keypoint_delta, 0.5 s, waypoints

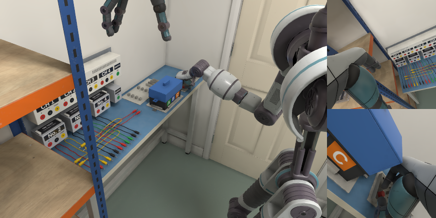R 170 826 1429, 16 90 39, -85 -7 52, 11, tips 24 36 133, 26 80 135, 9 54 93. L -54 199 617, 0 100 0, 96 0 -28, 119, tips 21 14 152, 30 -130 154, 6 -130 154. Base. Camera 1651, 2 58 81, 100 -4 0

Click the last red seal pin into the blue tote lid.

R500501500492499505508501495t501505500i502490500m500500500 L500500500t500500500m500500500 B500500500
